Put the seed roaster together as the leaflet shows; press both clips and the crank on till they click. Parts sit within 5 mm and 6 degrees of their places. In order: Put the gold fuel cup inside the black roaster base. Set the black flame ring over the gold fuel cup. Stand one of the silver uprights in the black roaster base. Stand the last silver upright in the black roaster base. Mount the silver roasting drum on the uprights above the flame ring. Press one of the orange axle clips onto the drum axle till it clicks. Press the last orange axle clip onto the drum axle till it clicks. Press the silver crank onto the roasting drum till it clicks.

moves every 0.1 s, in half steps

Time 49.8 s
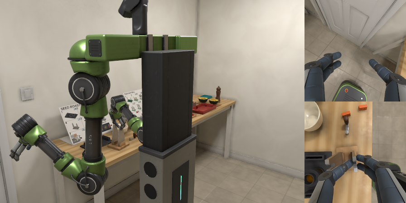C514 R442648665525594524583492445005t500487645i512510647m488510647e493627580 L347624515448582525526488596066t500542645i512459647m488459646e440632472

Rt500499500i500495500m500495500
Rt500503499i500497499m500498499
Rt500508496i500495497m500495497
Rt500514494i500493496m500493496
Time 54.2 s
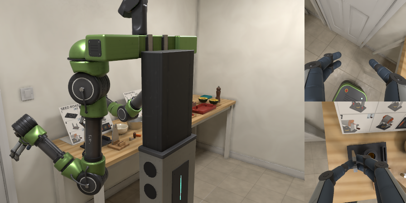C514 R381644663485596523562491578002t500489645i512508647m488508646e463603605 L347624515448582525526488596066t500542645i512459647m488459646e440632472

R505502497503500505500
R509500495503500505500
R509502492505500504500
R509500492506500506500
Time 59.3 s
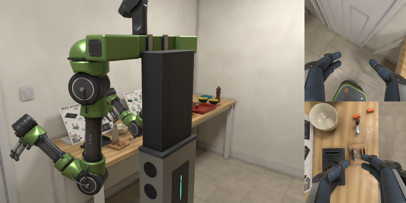C514 R427637670525594525583492444027t500477645i512521647m488522646e481621590 L347624515448582525526488596066t500542645i512459647m488459646e440632472

R512544509i500499500
R513544511t500504499i500496499m500497499
R512542509497498499500t500500501i500500501m500500501
R511534507i500501500m500501500
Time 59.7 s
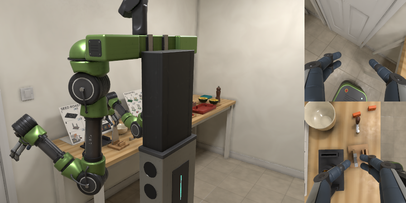C514 R429645672525594524583492445021t500481645i512519646m488519646e484622589 L347624515448582525526488596066t500542645i512459647m488459646e440632472

R509522504500500500500m500501500
R505510501t500499500i500501500
hold
hold
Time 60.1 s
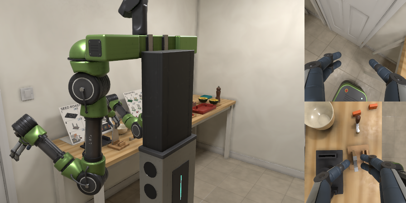C514 R430648673525594524583492445024t500479646i512520647m488520646e484623588 L347624515448582525526488596066t500542645i512459647m488459646e440632472

hold
Rt500505500i500495500m500496500
hold
Rt500505500i500495500
Rt500505500i500495500m500496500
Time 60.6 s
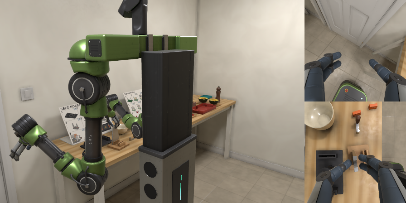C514 R430648673525594524583492445016t500483646i512516647m488517646e485623588 L347624515448582525526488596066t500542645i512459647m488459646e440632472

Rt500505500i500495500m500496500
Rt500505500i500495500m500496500
Rt500505500i500494500m500496500
Rt500505500i500494500m500496500
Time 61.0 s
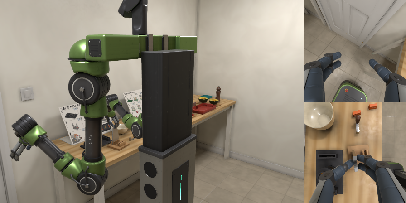C514 R430648673525594524583492445005t500489646i512511647m488512646e485623588 L347624515448582525526488596066t500542645i512459647m488459646e440632472

Rt500501500i500499500m500496501
Ri500500499m500495500
Rt500506497i500494497m500497498
Rt500511495i500490496m500495497
Rt500515493i500488496m500492496
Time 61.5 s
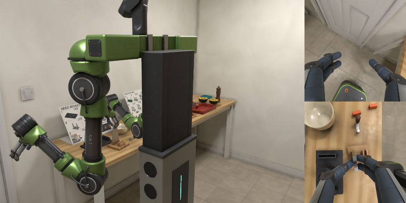C514 R430648673525594524583492445002t500491645i512509647m488510646e485623588 L347624515448582525526488596066t500542645i512459647m488459646e440632472

hold
R502488499m500491496
R502474499
R500458500
R500450500
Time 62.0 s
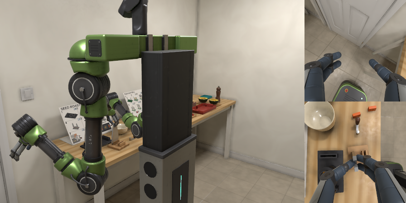C514 R430644673525594524583492445001t500491645i512509647m488510646e484622589 L347624515448582525526488596066t500542645i512459647m488459646e440632472

R501454497
R501470497
hold
hold
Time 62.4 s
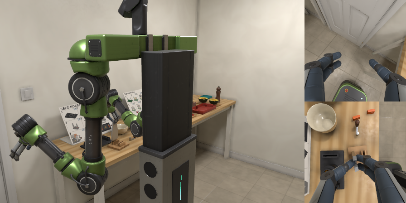C514 R430639673525594524583492445001t500491645i512509647m488510646e483621590 L347624515448582525526488596066t500542645i512459647m488459646e440632472

hold
hold
R500484500500492500500
R499472503500484500500
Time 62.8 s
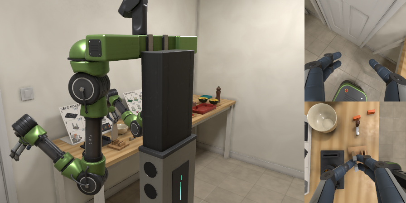C514 R429639673525594525584492446001t500491645i512509647m488510646e483621590 L347624515448582525526488596066t500542645i512459647m488459646e440632472

R490466511497464499500
R480468521497446499500
R468474533497430499500
R461482540497422499500
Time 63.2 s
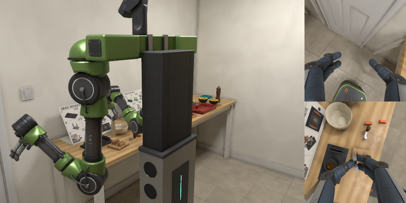C514 R425634677517594530596490476001t500491645i512509647m488510646e482619595 L347624515448582525526488596066t500542645i512459647m488459646e440632472

R455486545497420499500
R451490547497420499500
R451492550497420502500
R452494549497420502500
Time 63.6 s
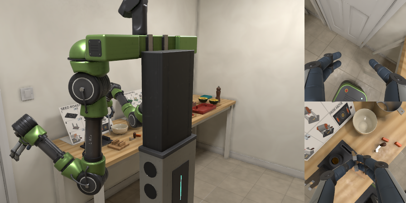C514 R417633686503594533597489523001t500491645i512509647m488510646e479613604 L347624515448582525526488596066t500542645i512459647m488459646e440632472

R454498548497420502500
R457504544497422499500
R464510538497424499500t500512495i500489495
R471514529498430501500
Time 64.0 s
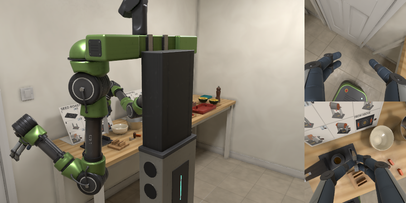C514 R409634693489595529577490563001t500491645i512509647m488510646e474602616 L347624515448582525526488596066t500542645i512459647m488459646e440632472

R484524516498450501500
R494530506500472500500
R499526498500488500500
hold
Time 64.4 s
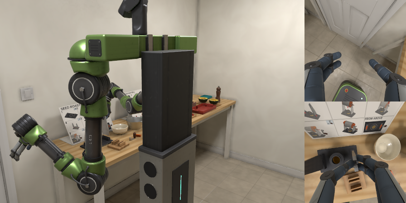C514 R407639695484595526564490576001t500491645i512509647m488510646e473596620 L347624515448582525526488596066t500542645i512459647m488459646e440632472

hold
hold
hold
R501506497500502500500
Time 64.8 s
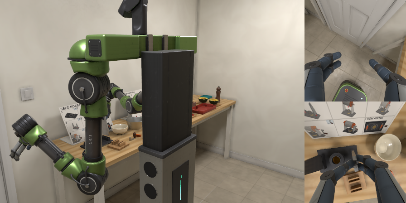C514 R407639695484595526564490576001t500491645i512509647m488510646e473596620 L347624515448582525526488596066t500542645i512459647m488459646e440632472

R501514497
R501518497499502498500
R499514498
R497508502
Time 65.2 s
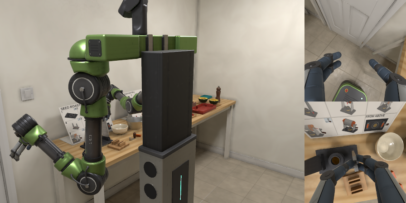C514 R407643695485595526565490575001t500491645i512509647m488510646e473596620 L347624515448582525526488596066t500542645i512459647m488459646e440632472

R495506503
R497502502504502502500
R499502498
R504502495505500504500
